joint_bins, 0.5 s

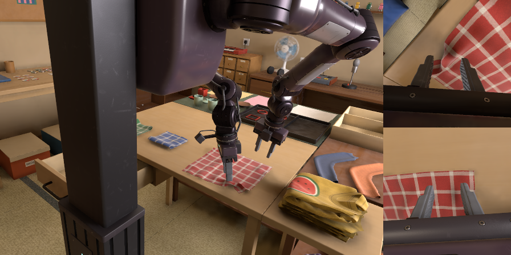R joints 81 24 -124 75 -38 0 -35, 537 -114 846, 14 18 -97, 0 -98 -18, 41. L joints 64 4 -111 87 -56 -28 -61, 329 -80 830, 7 -13 -99, 77 64 -3, 41. Torso joints 858. Base. Camera -403 -441 1332, 75 54 -39, 60 -80 6

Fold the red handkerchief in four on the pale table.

129 100 126 115 112 124 145 95 116 137 140 134 111 107 192 96 128 128 128 128
